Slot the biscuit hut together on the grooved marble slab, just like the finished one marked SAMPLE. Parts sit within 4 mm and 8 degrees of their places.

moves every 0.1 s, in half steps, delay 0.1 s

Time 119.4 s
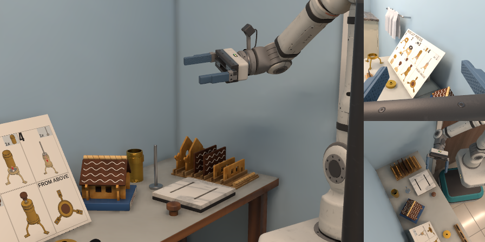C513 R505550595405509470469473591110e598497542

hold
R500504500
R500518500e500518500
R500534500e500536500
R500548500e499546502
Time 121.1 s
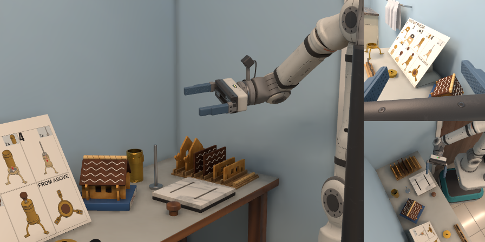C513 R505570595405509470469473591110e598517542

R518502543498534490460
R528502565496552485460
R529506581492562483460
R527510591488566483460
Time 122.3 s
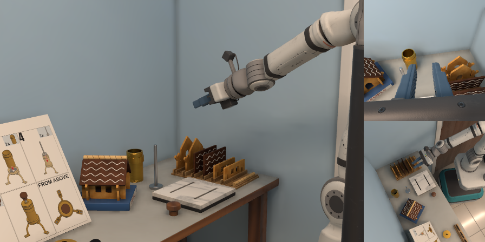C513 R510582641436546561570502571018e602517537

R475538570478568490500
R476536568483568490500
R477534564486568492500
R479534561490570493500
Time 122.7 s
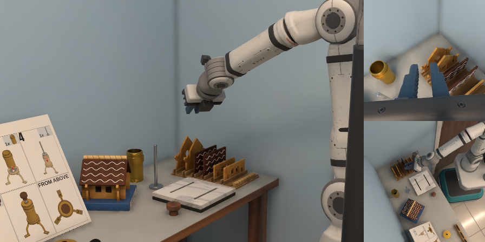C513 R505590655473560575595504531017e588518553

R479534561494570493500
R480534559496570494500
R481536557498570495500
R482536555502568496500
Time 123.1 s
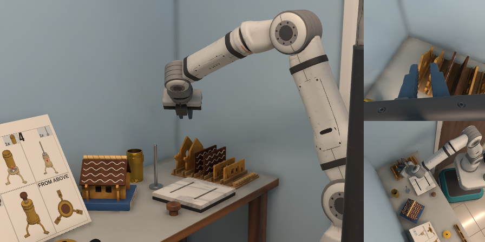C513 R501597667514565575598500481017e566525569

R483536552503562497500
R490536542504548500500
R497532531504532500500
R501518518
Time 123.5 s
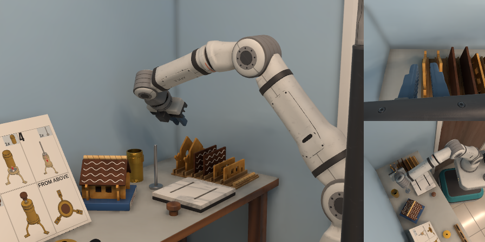C513 R498605677543563564584500445017e546540584

R499506506500504500500
hold
hold
R501512503
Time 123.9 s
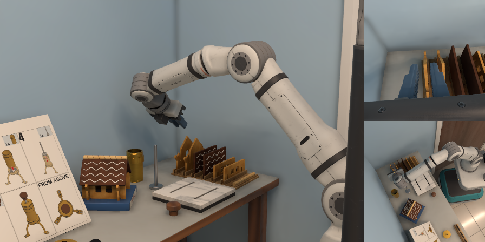C513 R498606678545563563581500442017e542544587

R503524503
R506536505
R506542505
R507544508501500503500
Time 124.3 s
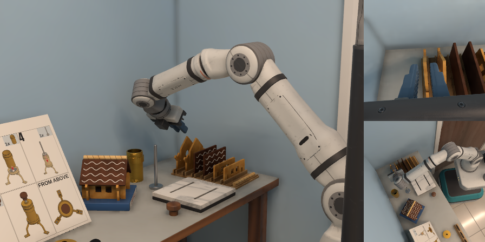C513 R499612679545563563581500442017e542545588

R508544510
R512538517
R517532521
R517526521
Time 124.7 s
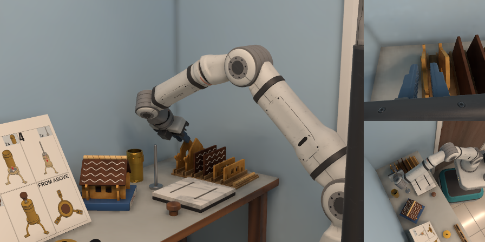C513 R501620682545563563581501442017e541547590

R514520517
R509512513
R507508510
R504504506
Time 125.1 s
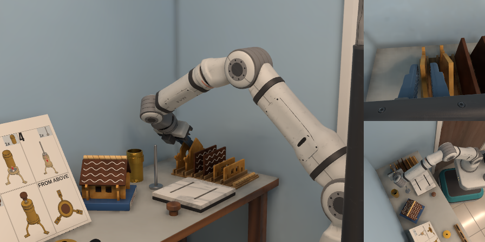C513 R503624685545563563581501442017e542549593

hold
hold
R501498498500500500490
hold
hold
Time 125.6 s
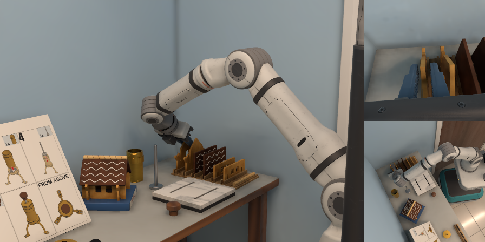C513 R504624686545563563581501442016e542549593

hold
R500498500
R500490500
R500480500
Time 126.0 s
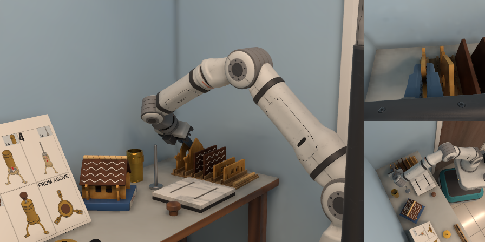C513 R504624686545563563581501442006e542549593

R500462500
R500450500
R500448500
R501458498
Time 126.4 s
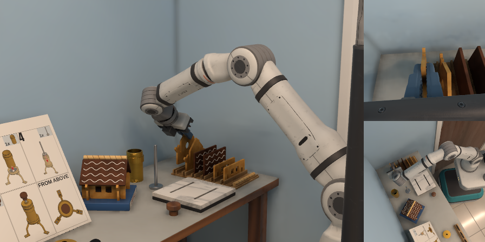C513 R503616686545563563581501442006e543547592

R500474500
hold
hold
hold
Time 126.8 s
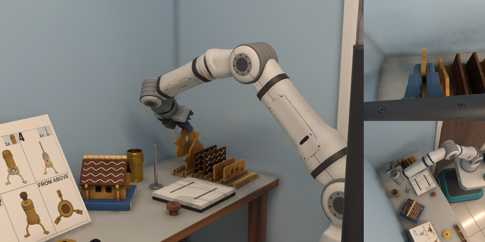C513 R503612686545563563581501442006e544545591

R500472496502500501500
R500442491503500503500
R500418471506500507500
R501414450507502510500
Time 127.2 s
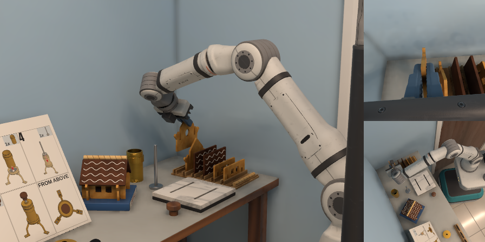C513 R503605685544563564581503442006e545544590

R502430422507502510500
R504454403507502510500
R504478390507502510500
R501492386507502510500
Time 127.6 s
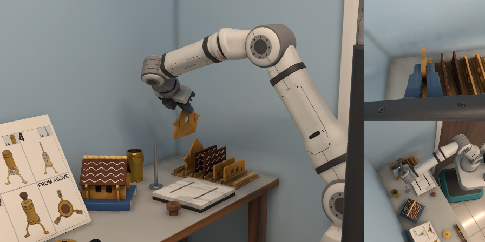C513 R504592668540563567580512441006e553534578

R504500385507502510500
R504502385507502510500
R503506387507502510500
R502516389507502510500
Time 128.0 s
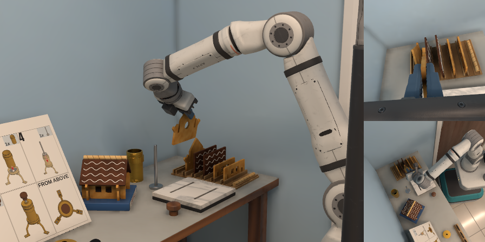C513 R504592645536562570579520442006e560526565

R502542404505502509500
R502566422505502509500
R500590456505502509500
R499596482504502506500
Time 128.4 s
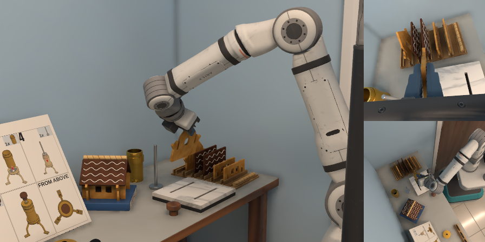C513 R505601627533561572576528442006e564523557

R498584499502500505500
R499560502
R501532498501500503500
hold
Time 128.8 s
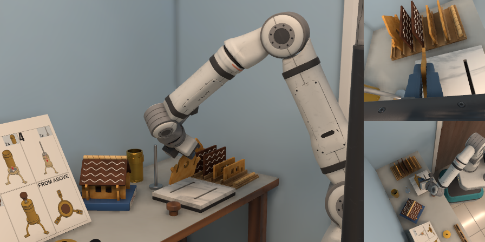C513 R505617626531560574575531442006e558526558

hold
hold
hold
hold
R502508501498500499500
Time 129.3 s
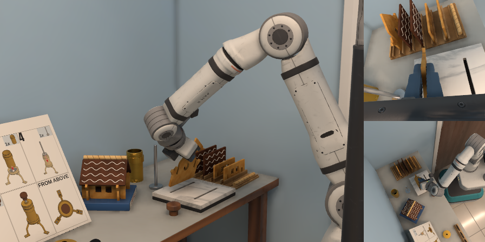C513 R505617626531560574575532442006e557526559

R504518502
R504520502
R502514501
R501508498
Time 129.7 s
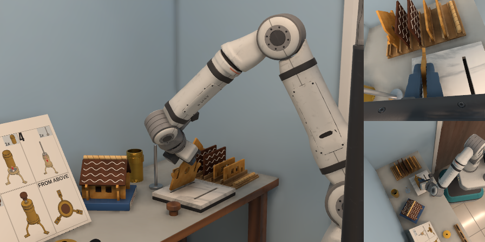C513 R505620626531561573575531442006e556527559

R501504498
R501502498
R503502499
R503502499
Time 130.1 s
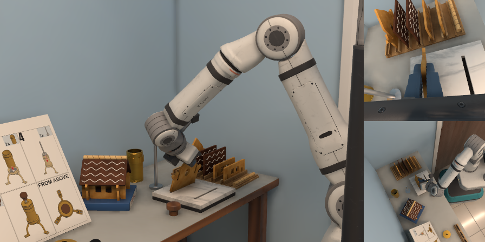C513 R505621626531561573575531442006e555527559

hold
R500500500497500497500
R497500501494500493500
R491500505491500487500
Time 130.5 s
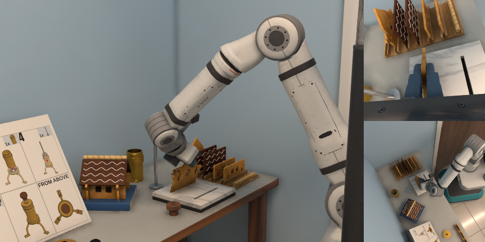C513 R505622626532561572576529442006e555527559

R487498509486500483500
R483500512483500479500
R485502513482500477500
R485506513484500477500
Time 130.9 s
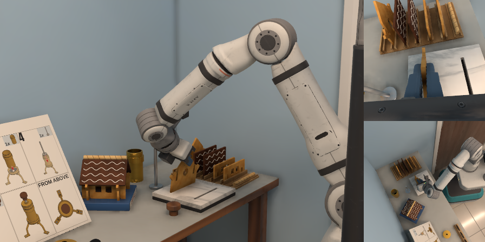C513 R503622627540563566578514440006e551530562

R489508510487500481500
R493508506
R497506501
R500502500500500500500
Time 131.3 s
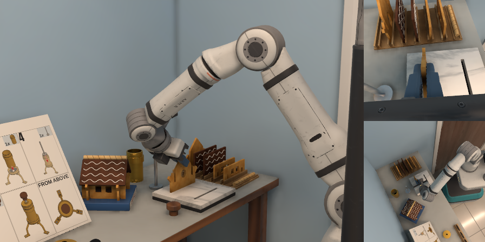C513 R501623629547564561579500439006e545534565

hold
R500500500
hold
R500500500500500500511
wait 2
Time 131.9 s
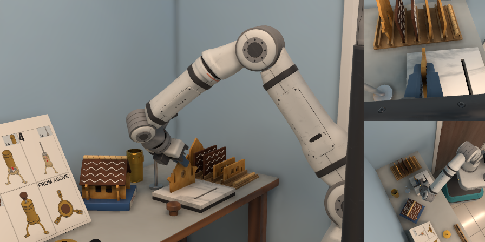C513 R501623629547564561579500439006e545534565

hold
R498498499
R493490492
R488482483
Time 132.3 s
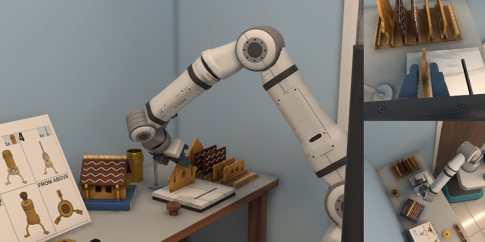C513 R501623629547564561579500439017e545534565

R482470477
R480458480
R491436511
R504420546
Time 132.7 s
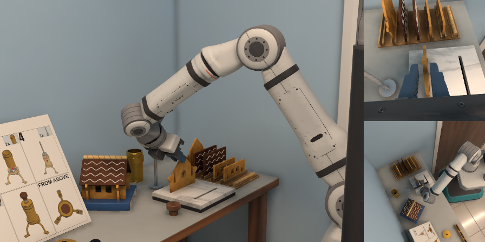C513 R497618625547564561579500439017e545533563

R514416576
R517430589498498499500
R520454601
R523478609499498502500
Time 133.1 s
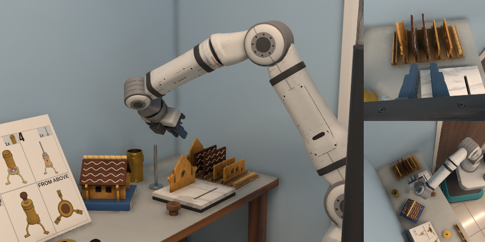C513 R499602638547564561579500439017e550531567

R521506613
R519528608500496500500
R516550595
R515564579
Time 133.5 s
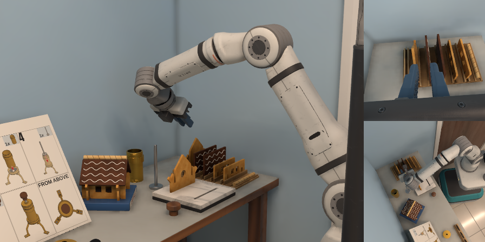C513 R503602661546565561580500440017e550534576

R514562557
R510550535
R506528516501498503500
hold
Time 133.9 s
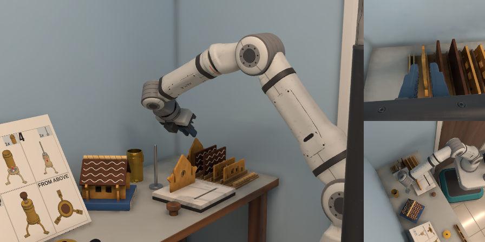C513 R506613673545565561581500441017e547540584

hold
hold
R503512503
R507524508
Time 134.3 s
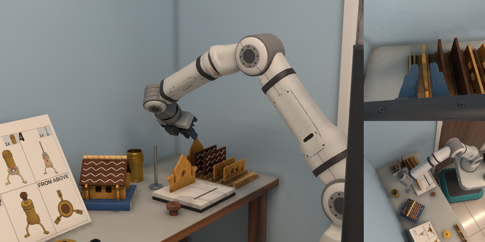C513 R506615674544565562581501441017e547540585

R512534517
R514534522
R516528523
R515522520
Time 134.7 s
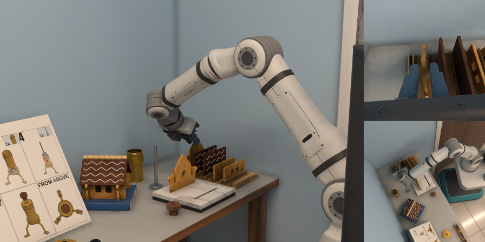C513 R508621677544565562581500441017e547541587

R511514514
R507510510
R505506504
hold
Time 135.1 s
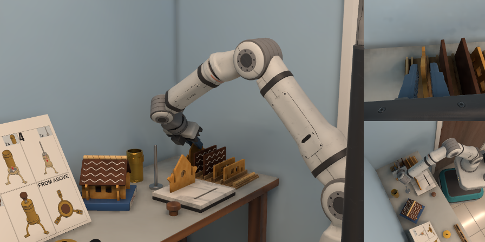C513 R511624680544565562581501441017e547543590

hold
R500498500503500499490
hold
R498500499500500500500
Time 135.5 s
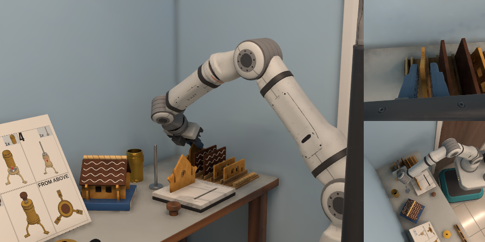C513 R511624681544565562581501441017e547543590

hold
R500500500
hold
hold
R500492500
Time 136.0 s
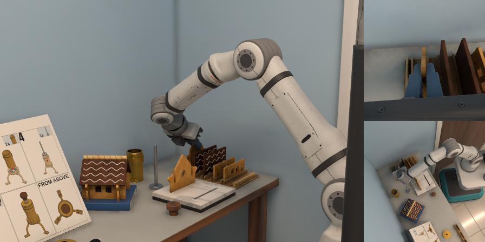C513 R511624680544565562581501441005e547543590

R500480500
R500462500
R501448498
R502446501
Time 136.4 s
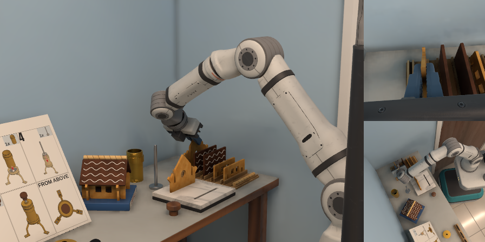C513 R511620681544565562581501441005e548542589

R500456500
R500476500
hold
R500498500
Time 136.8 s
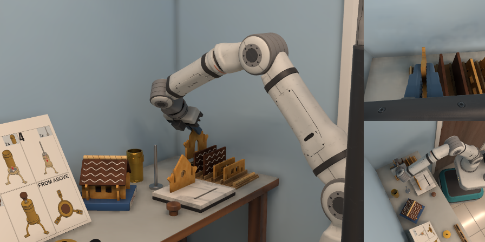C513 R511612680544565562581501441005e550539587

hold
R501496498
R501478483
R500456465
R500436443497500497500
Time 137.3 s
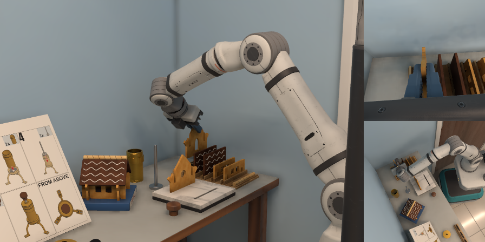C513 R511609679544565562581501441005e550539586

R502428427494500493500
R503432411493502490500
R505442401492502488500
R504464394491502487500
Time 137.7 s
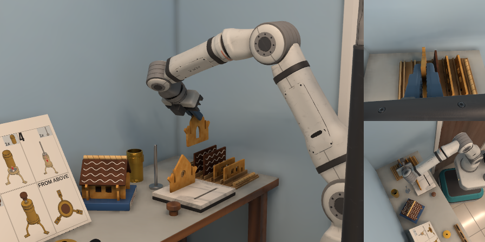C513 R511596663547564560581495441005e555532577

R504484390491502487500
R505508388489504486500
R503528392489504486500
R502552402489502486500
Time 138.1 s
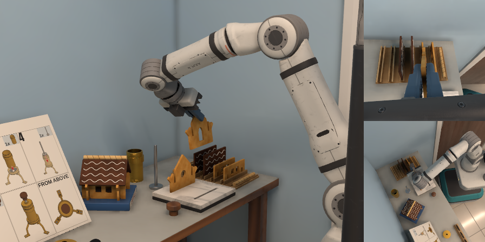C513 R512594641554564555579483441005e558527567

R502570413491502487500
R503582429490502489500
R501584444492502490500
R502572461494502493500
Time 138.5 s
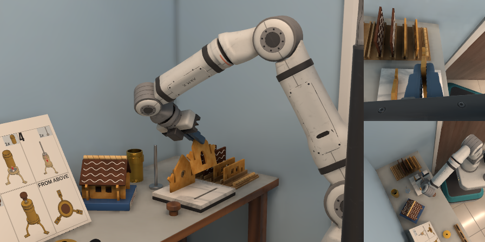C513 R513608624560562550577473442005e555528563

R500554476
R500530489498500499500
hold
hold
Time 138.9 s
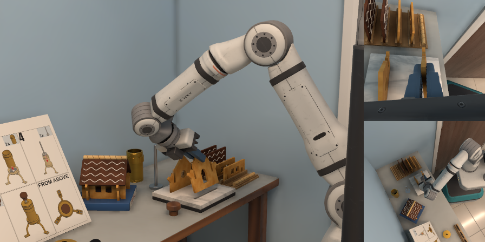C513 R513618620562561549576470442005e549531563

hold
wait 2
R503508499500502500500
R503518499
R501520498
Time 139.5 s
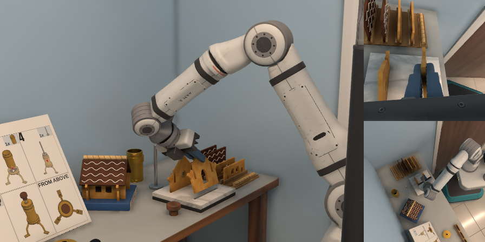C513 R513618620562561549576470442005e549531563

R500514500497500501500
R500508500
R499504502500500500500
R497502501
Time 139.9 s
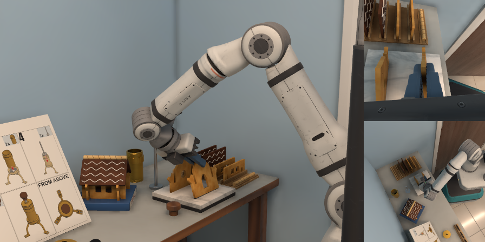C513 R513621620562562548575470442005e548532564

R497502501
hold
R499502502
R500502500501500503500
R503500497506500507500
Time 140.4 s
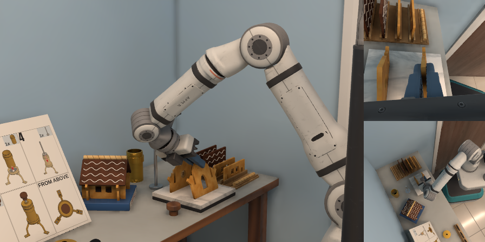C513 R512622620562562548575469442006e547532564

R510500493509500513500
R513498491513500519500
R516500490516500523500
R517502488518500523500
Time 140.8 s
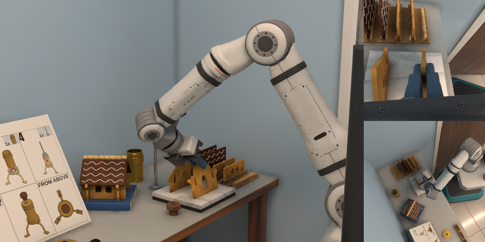C513 R514622619557564552577479440006e551530562

R515506487516500523500
R514506489513502519500
R507506494508502510500
R503506499
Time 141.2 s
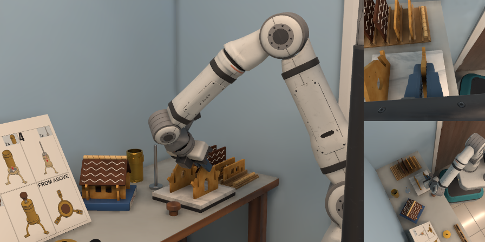C513 R517623616547565559579499439006e558526558

R500506500
hold
hold
R500500500500500500511
hold
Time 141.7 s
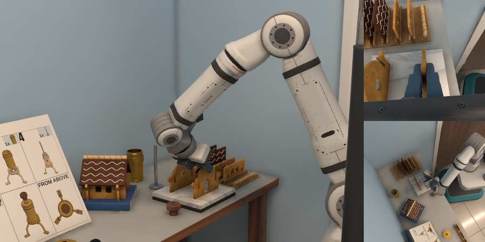C513 R517623616547565560579501438006e558526558

hold
hold
hold
hold
R497494497
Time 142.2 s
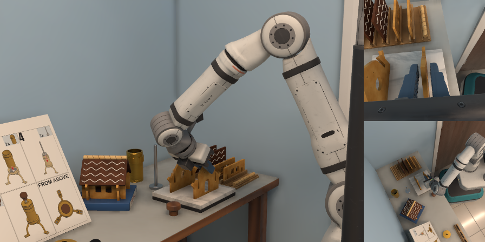C513 R517624616547565560579501438017e558526558

R491486487
R485472480
R480462476
R487444494497500503500
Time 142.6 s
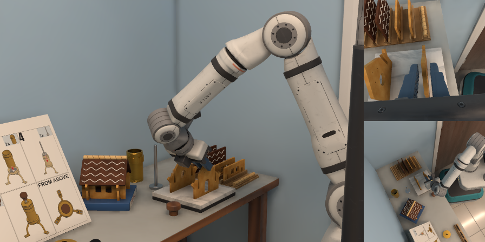C513 R515620613547565560579501438017e558525557

R503426528491500505500
R520418562488500508500
R528424579487498509500
R530442588486498511500
